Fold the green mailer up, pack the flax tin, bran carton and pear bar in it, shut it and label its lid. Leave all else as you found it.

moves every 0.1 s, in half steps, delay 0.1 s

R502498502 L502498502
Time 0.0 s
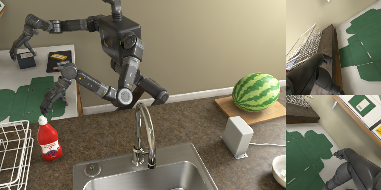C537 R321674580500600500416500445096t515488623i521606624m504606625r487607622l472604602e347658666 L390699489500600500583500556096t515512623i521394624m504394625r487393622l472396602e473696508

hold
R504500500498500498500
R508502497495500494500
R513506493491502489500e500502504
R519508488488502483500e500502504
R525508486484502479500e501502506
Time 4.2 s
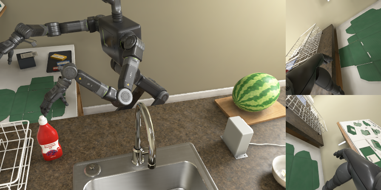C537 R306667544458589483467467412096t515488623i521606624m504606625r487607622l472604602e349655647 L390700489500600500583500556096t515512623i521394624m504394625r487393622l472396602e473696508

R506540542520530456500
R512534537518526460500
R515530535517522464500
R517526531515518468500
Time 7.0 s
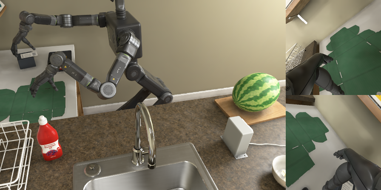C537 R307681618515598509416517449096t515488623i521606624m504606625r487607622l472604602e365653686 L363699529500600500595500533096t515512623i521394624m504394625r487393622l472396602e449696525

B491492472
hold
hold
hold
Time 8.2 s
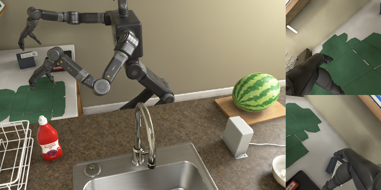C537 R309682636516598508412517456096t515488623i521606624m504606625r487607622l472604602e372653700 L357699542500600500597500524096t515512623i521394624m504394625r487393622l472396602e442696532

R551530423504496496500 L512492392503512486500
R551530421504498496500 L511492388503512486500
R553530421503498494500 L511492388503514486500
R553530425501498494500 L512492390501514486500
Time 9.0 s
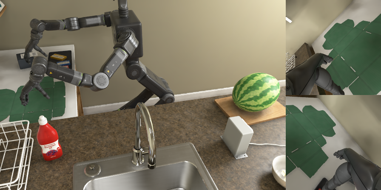C537 R328693607522597512414525455096t515488623i521606624m504606625r487607622l472604602e374658681 L361698502520598501598480507096t515512623i521394624m504394625r487393622l472396602e441679523

R534518453502498496500 L508496435499508492500
L504496474498504496500
hold
L503494506498500500500
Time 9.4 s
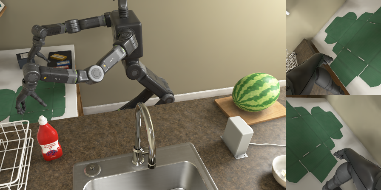C537 R334698597524596514416528454096t515488623i521606624m504606625r487607622l472604602e377659672 L363698487528596501596472501096t515512623i521394624m504394625r487393622l472396602e435669523

hold
hold
Lt505497501i500497499m500499500
Lt534476501i501487494m500492499r500497499
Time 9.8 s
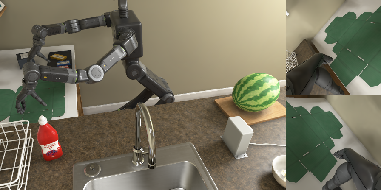C537 R334698597524596514416528454096t515488623i521606624m504606625r487607622l472604602e377659673 L363698488528596500596472501096t515512623i521394624m504394625r487393622l472396602e435669523

Lt557446489i503478488m500478495r499488496l498496497
Lt552421469i505469477m500465486r497476488l494493495
Lt514413454i504477481m500469484r496473484l491487489
Lt484436462m501481487l491485486
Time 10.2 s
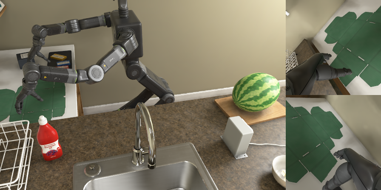C537 R334698597524596514416528454096t515488623i521606624m504606625r487607622l472604602e377659673 L363698488528596500596472501075t574462613i524373613m504370620r486380617l470394601e435669523

Li501494493m501490491r498490492l494489489
Lt486488494i501495495m500493493r499492492
Lt494496499r499494493l498496496
Rt505503501i500503499 Lt496498500i501496496l498495494
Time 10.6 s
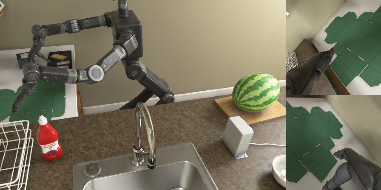C537 R334698597524596514416528454096t515488623i521606624m504606625r487607622l472604602e377659673 L363698488528596500596472501028t559398575i526361603m505349604r483359602l462382591e435669523

Rt534524502i501513494m500508499r500503499 Lt498499499i500497496
Rt557554489i503522488m500522495r499512496l498504497 Lt499499499
Rt552579469i505531477m500535486r497524488l494507495 Li500497497
Rt514587454i504525480m500531484r496527484l491513489 Li501496496
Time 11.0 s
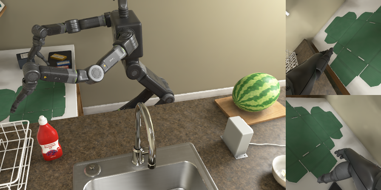C537 R334698597524596514416528454091t551511624i522618619m504616624r487611620l472605602e377659673 L363698488528596500596472501029t556396574i526359600m504347602r482355597l460379588e435669523

Rt484565462m501519487r497519487l491515486
Ri501506494m501510491r498510492l494511489 Li500499498
Ri501503496m500507493r499508492
Rt493504499i501503496l498504496
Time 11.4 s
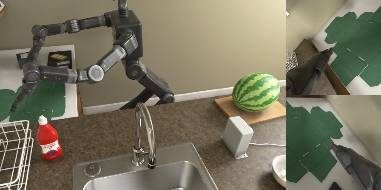C537 R334698597524596514416528454030t563600576i526641600m505649607r483639604l462617592e377659673 L363698488528596500596472501029t556396574i527356597m504347602r482355597l460379588e435669523

R500522502l498505494 L500522502i500499498
R498564500i500501499 L496564500
R498600500t501500500 L496600500
R500614500 L498614500
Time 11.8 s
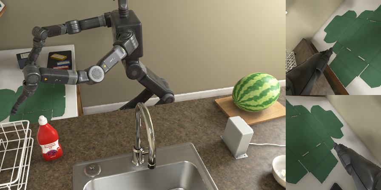C537 R334703597524596514416528454030t556604575i527644596m504653602r483644598l460621588e377661672 L363703487528596500596472501028t556396574i526358599m504347602r482355597l460379588e436671523

R504600502e508538501 L502598502
R506570503t499500500e505518506 L506568503
R505536506t498501500 L508536503
R504514504 L506514503
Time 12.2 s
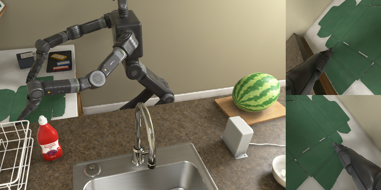C537 R334722597524596514416528454031t558603574i527644597m504653602r483645598l460621588e378669673 L362722487528596500596472501028t556396574i526359600m504347602r482355597l460379588e437679525

Rt499500500
hold
Rt499500500m501498502 Lm501502502
R504502504m501498503 L502500504
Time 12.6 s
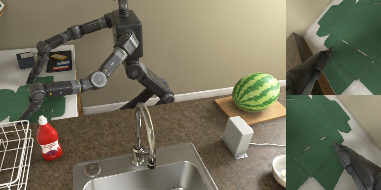C537 R334724597523596513415527454031t556604575i527644597m504655600r483645598l460621588e379670673 L363724487527596500596473501029t556396574i526359600m504345600r482355597l460379588e438680525

R515504509t500501500m501498503l501500500 L515500509m501502502
R527504513 L527500513m501502503
R538502518m502498502 L540500516i501498497m501503504
R544500522t501500500i500501499m502496504l499500500 L544500520m501504505
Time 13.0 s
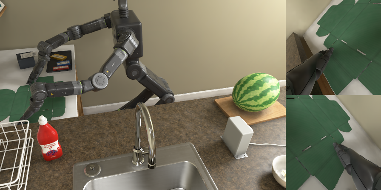C537 R336725597523597513415526454032t556604574i527644597m504657598r483645598l461620589e378671676 L365724488526596500596474501030t556396574i526358599m504344599r482355597l460379588e441682524

R553500525t499500500i500499500m501496505l499503496 L550500523i501498497m501505505
R557500529t499500500i500500499m501494507 L555500527i501498496m501504504l501500500
R561500530t499500500i500499500m500494507 L559500531i500497495m501505505
R568500534502502496500t499501500m500493508e496510541 L565500532502502496500i500497495
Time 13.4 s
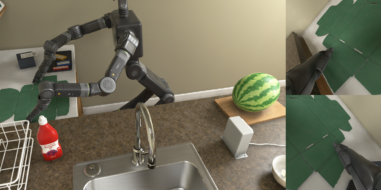C537 R345724601523597513415526454031t556603574i527643597m505657598r483645597l461621588e377674683 L373724492526597500597474501029t556396574i527359600m504345600r482355597l460379588e452688522

R572502535t498501500m500493508e498508540 L568500534i500499498l499500500
R572502537t500501500m500492508 L570500534m501505506l499497496
R574502537m500492509 L570500536i500501500
R574502537 L570500536i500498497m502505506
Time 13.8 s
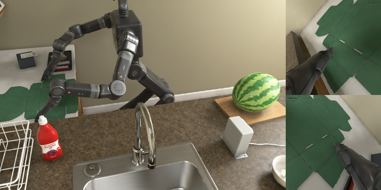C537 R358724607523597512415526454030t555604574i527643597m505655600r483645598l461621588e376676692 L385724498526597500597474501028t556396574i526359600m504346601r482355597l461380589e467691519

R572502535m500492508 L568500534502502496500i500497496
R566502534502502496500t501499500 L565502530i501496495
R559502531m500492509 L557502529i501496494
R555504529t500500501m499492509 L551500527
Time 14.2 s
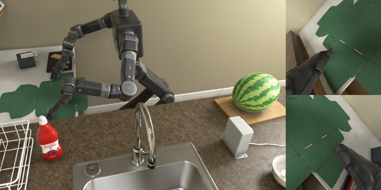C537 R371724613522597512414525455029t556604574i527643597m505653601r483645598l461621588e377679698 L398724503525597500597475500028t556396574i526359601m504346602r482355597l461379588e481691518

R547504526m499492508 L544500524
R538502520e501500506 L538500518
R525502514 L523502512
L511502507
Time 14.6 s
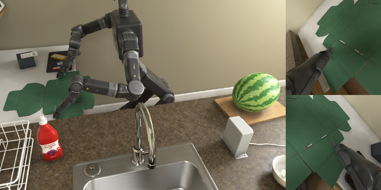C537 R379724617522597511414525455030t556604575i527643597m504653602r483645598l461621588e378680702 L406724507525597500597475500029t556396574i527358599m505346602r482355597l461379588e490691518

Rm501492508 Lm501505506
Rm501492509
L504500504500502496500
Lm501504505
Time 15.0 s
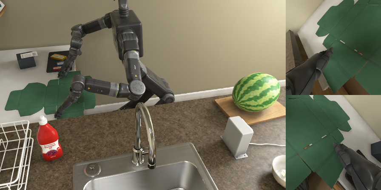C537 R380724618522597511414525455029t556604575i527643597m504653602r483645598l461621588e378680702 L407724508525597500597475500029t556396574i527358599m505346602r482355597l461379588e491691519

R502504504m501492508 L502502504m501504504
hold
R496482504502498496500 L501488506502502496500m501505505
R488444505502494496500 L499462512502504498500
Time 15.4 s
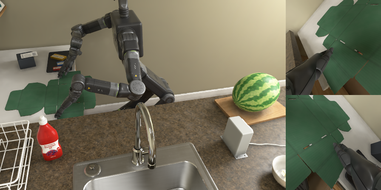C537 R380724618522597511414525455029t556604575i527643597m504653602r483645598l461621588e378680702 L407724508525597499597475500028t556396574i527358599m504348603r482355597l461379588e491691519

R471426511496486500500 L498448522502508502500
R453440517490476505500m500504496 L497454534503514508500m500498497
R444470523487468507500m500507493 L498476546505518512500m499495494
R440488524485464509500m500506493 L499492554506520516500
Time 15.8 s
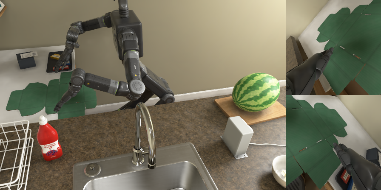C537 R374713620520597511420522444027t555604575i527643597m505648607r483645598l461621588e376674706 L406716513522597500597478492025t556396574i527358599m505354610r482355597l461379588e490689517

R440496522485464509500m500503496 L501502556506522516500m500495494
R440498522485464509500 L502508558506522516500m500495495
R440500522483464510500 L500512558506522518500
R440500524483464510500 L500514558506522518500m500496495
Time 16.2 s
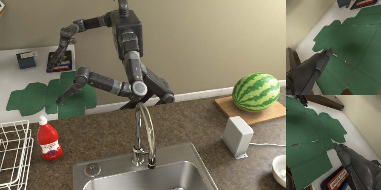C537 R362712624512599505436511424029t555604575i527643597m505653602r483645598l461621588e378674717 L406717524512599501597489477027t556396574i527358599m504350607r482355597l461379588e494694521

R440500524483464510500 L499512556506522518500m500497496
R440498524485464509500 L501514556506522516500m500496495
R440500524485466509500 L501514556506520516500m500496495
R438500524485466511500 L502514558506522518500
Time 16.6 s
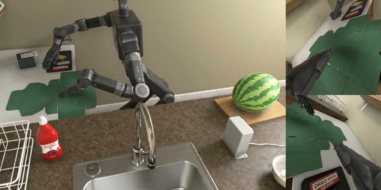C537 R349712627506600496456499410029t555604575i527643597m505653602r483645598l461621588e381675725 L405720535501600504593501463028t556396574i527358599m504348604r482355597l461379588e497700526

R440502526483464512500 L500512558506522518500
R440500524483464510500 L500512558506522518500
R438500524485464509500 L499514556506522518500
R438500522485464511500 L499514556506522518500
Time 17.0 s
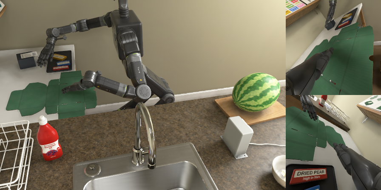C537 R337713632501599486479486403029t555604575i527643597m505653602r483645598l461621588e382677727 L405723546489599508585513450028t556396574i527358599m504348604r482355597l461379588e500706532

R452500519487470509500 L500510544505518514500
R475500510 L502506526
R492498505498494502500 L501500508
hold
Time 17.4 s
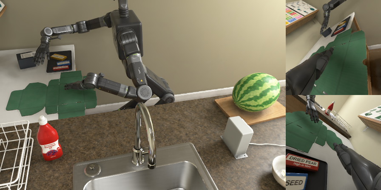C537 R329713634500598479496479402029t555604575i527643597m505653602r483645598l461621588e381679722 L404725553483598512579521442028t556396574i527358599m504348604r482355597l461379588e502709536

R502498502
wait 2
R500500502
L502496504
hold
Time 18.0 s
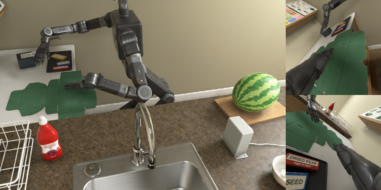C537 R329713634499598479496479402029t555604575i527643597m505653602r483645598l461621588e381679722 L404725553483598512579521442028t556396574i527358599m504348604r482355597l461379588e501709536

hold
hold
R497508494 L500526500509502511500
R495516488e495500486 L500552500516504523500
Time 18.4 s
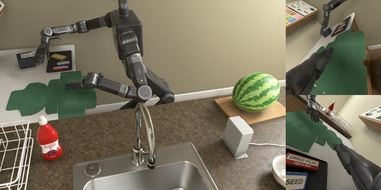C537 R329713634499598479496479402029t555604575i527643597m505653602r483645598l461621588e381679722 L404725553483598512579521442028t556396574i527358599m504348604r482355597l461379588e502709536

R494522484 L502570500521504528500
R494518482498498500500 L500566500519504526500
R494520482 L500550502514502519500
R494520482498498500500 L500530502507500509500
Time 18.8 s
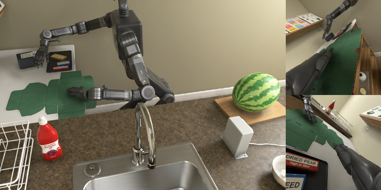C537 R328717631500598479497479402029t555604575i527643597m505653602r483645598l461621588e380679719 L404738554467591526571542444028t556396574i527358599m504348604r482355597l461379588e506716547

R494520484 L500516502502500504500
R494520484 L500514500502500502500
R494520484498498500500 L500514502502500504500
R494520484 L500514500500500504500i500499498m500499498
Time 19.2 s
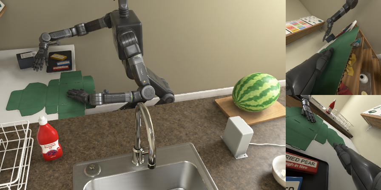C537 R326722627500598478497478402029t555604575i527643597m505653602r483645598l461621588e380681715 L404742554464589529570546445029t556396574i527357598m504347603r482355597l461379588e507718551

R494520482 L498514498497500512500i500499498l499498497
R492522483498498502500 L494514497494500521500i500499498m500499498
R492522483 L492514497492500525500i500499497l499498497
R494520482 L490514497492500523500i500499497m500498497l499498497
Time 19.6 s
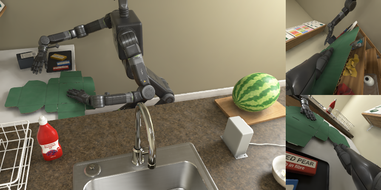C537 R325726624500597477499477403029t555604575i527643597m505653602r483645598l461621588e380683710 L402743554454585528564553444028t556396574i527357598m504347603r482355597l461378587e507720555

R494520480498500500500 L492512497494498519500i500499497l499498496
R494520478 L492510497495498515500t500501501i500499497l499499496
R495514466 L496510498497500508500m500499497l499499496
R499506452 Li500502499m499499497r500501501l500501499
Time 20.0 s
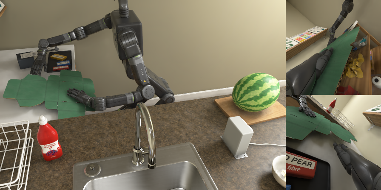C537 R324730620500597476499476403029t555604575i527643597m505653602r483645598l461621588e380685705 L400743553443579525557559443030t555396574i527356596m505346602r483355597l460377585e506723560

R502502442 Li500500499m499499496r500501502
R504502439 L500506500t500500501i500501502m499498495l500501502
R502502440 Li500500502m499498495l500500501
R503502443 L500504500500498496500t501501500i500502503m500501500
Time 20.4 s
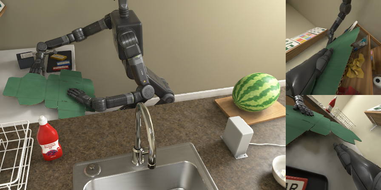C537 R324731609500597476499476403029t555604575i527643597m505653602r483645598l461621588e380684695 L400743553443578525556559442030t555396575i527356596m504345598r482354596l460377583e506723560

R501502464 L504502502501500486500t501501500i500501502m500502504l500501502
R500500484 L510502503504500474500m500504507r500503503
R499502488496498504500i500501500 L515500505507500463500m500503504r499503503l500501502
R500502478491496509500 L516498504504500459500t503501500m500501502
